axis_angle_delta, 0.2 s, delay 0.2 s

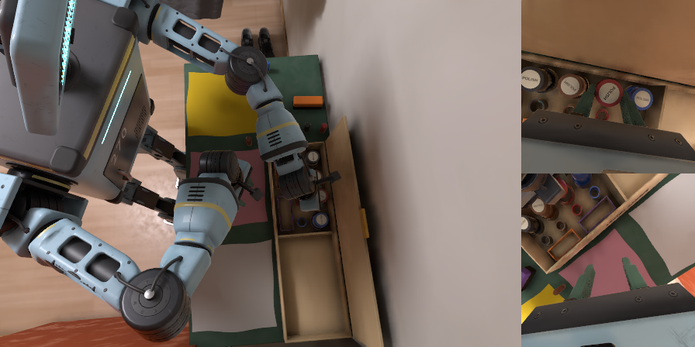R 406 -64 153, 25 -4 -97, -14 -99 0, 50. L 618 -4 72, 41 12 -90, 29 -96 0, 43. Base. Camera 491 -236 1039, -6 26 -96, 97 23 0

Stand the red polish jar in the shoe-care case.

right position: 0.0 0.0 0.0
left position: -0.2 -0.3 -1.5; gripper: 3.0
base: 0.0 0.0 0.0
